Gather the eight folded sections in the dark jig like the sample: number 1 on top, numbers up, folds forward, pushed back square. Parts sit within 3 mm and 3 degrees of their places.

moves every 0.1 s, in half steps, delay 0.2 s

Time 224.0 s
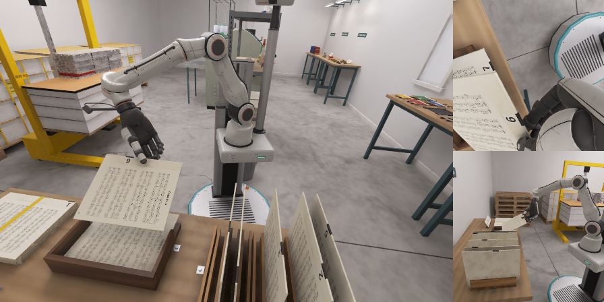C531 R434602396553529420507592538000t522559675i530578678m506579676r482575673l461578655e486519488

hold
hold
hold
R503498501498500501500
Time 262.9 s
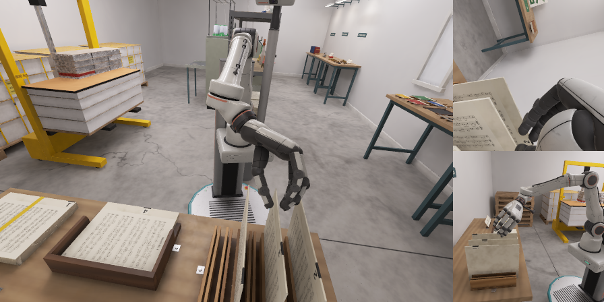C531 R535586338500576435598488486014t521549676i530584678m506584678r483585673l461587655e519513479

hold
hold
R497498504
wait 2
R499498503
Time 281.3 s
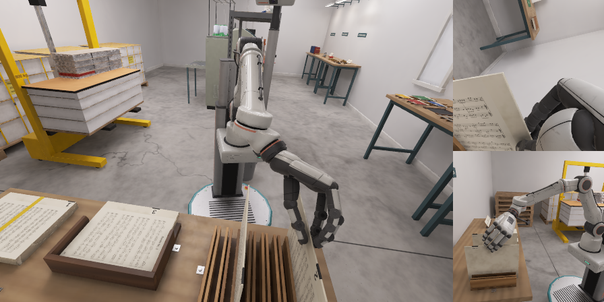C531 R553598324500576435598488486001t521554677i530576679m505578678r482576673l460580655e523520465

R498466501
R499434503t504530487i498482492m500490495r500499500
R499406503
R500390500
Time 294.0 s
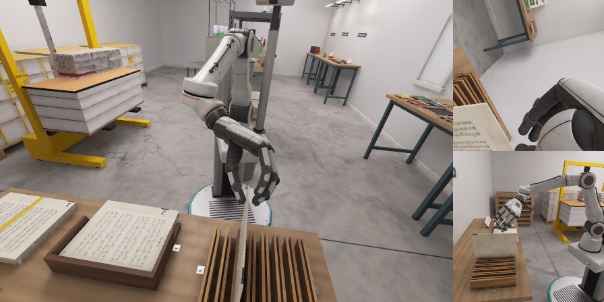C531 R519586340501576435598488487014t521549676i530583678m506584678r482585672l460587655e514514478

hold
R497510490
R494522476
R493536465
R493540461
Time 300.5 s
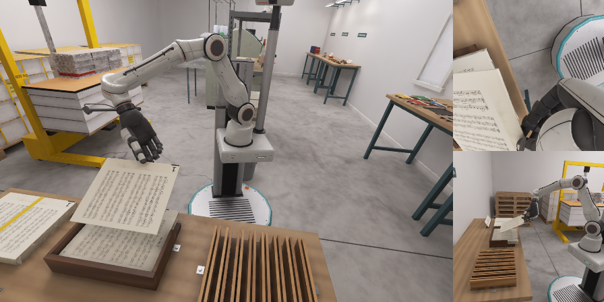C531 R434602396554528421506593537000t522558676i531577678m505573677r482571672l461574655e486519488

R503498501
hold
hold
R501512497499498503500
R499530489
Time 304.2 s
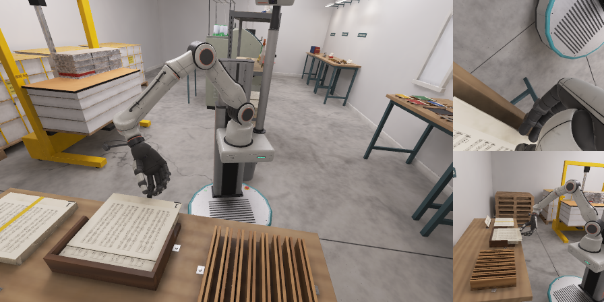C531 R433636393531529409542581540014t521549677i530584678m506584678r482585672l461587655e475528482

R497498472503506494500
R501498484501502497500
hold
hold
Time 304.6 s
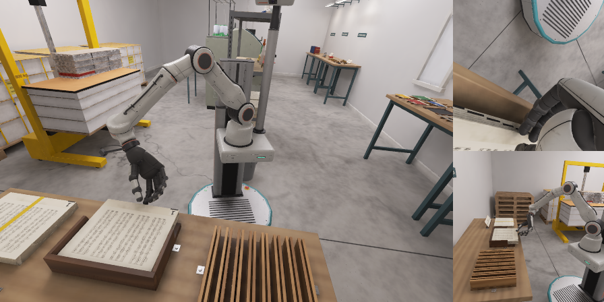C531 R432637385525533409553574541014t521549677i530584678m506584678r482585672l461587655e474531478

R502490504499502498500t500498500i500501500m500502500r500502500l500502500
R503480514503506496500t500493500i500508500m500508500r500507500l500507500
R505460531508510494500t500487500i500515499m500513500r500513500l500513500
R505442545511514490500t500484500i500517500m500516500r500513500l500515501
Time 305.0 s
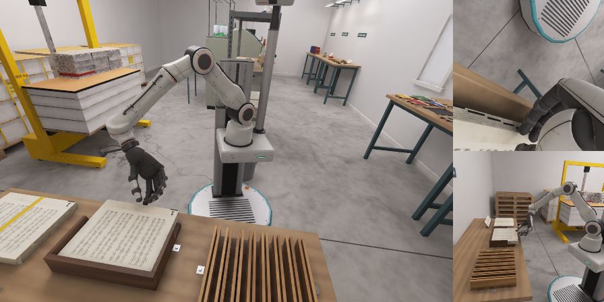C531 R432636385525533409555573541014t521549677i530584678m506584678r482585672l461588655e474531478

R500424547515520490500t500482500i500517500m500516500r500514500l500517500
R497414547519522490500t500482499i500516500m500517500r500515501l500517500
R496408548522522491500t500482500i500517500m500518500r500520500l501514500
R495410546521522489500t500482500i500517500m500519500r500518501l500518499
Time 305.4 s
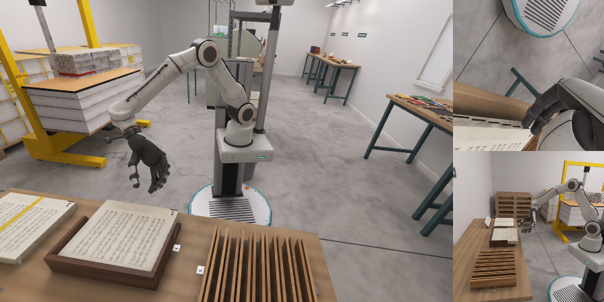C531 R432625393516539409564566540048t521532677i530602678m506601678r482600672l461605655e480523485

R495416541519520488500t501482500i500517500m500518500r500519500l500517498
R494428537515516490500t501482500i500517500m500518500r500519500l499517496
R496448527510512493500t500482500i500516500m500517500r500518499l500514495
R499470516504506495500t500482499i500513501m500518500r500518499l500513494
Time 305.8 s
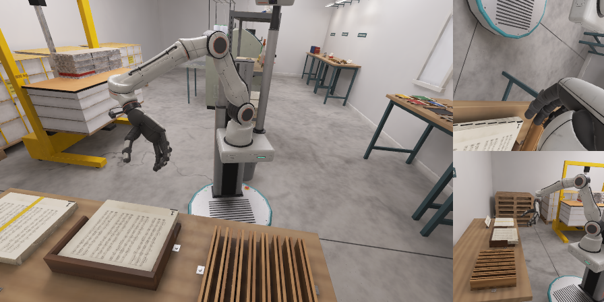C531 R430606403505553415576554537093t521510677i530624678m506624678r482623673l461628654e489516492

R499486507501502497500t500487498i500509500m500514500r500514500l500510495
Ri500505499
R500498500i500505498
hold
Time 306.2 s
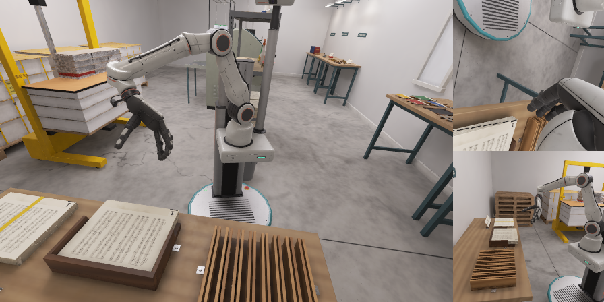C531 R429599408502557418580549535136t521487676i530643679m505646678r482647673l461645647e492515494

hold
hold
Ri500501500
hold
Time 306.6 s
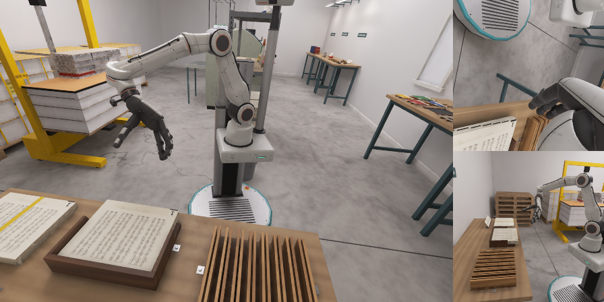C531 R429599408502557418580549535136t521485675i530648677m505649678r482650673l460646646e491515494

hold
hold
hold
hold
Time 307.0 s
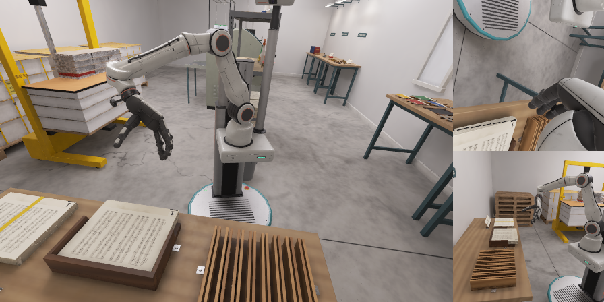C531 R429599408502557418580549535136t521485675i530649677m505649678r482650673l460646646e491515494

hold
hold
hold
hold
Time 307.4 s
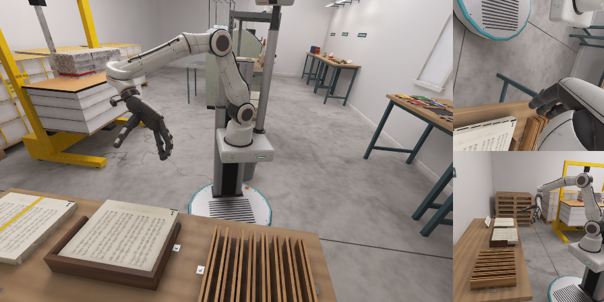C531 R429599408502557418580549535136t521485675i530649677m505649678r482650673l460646646e491515494

done
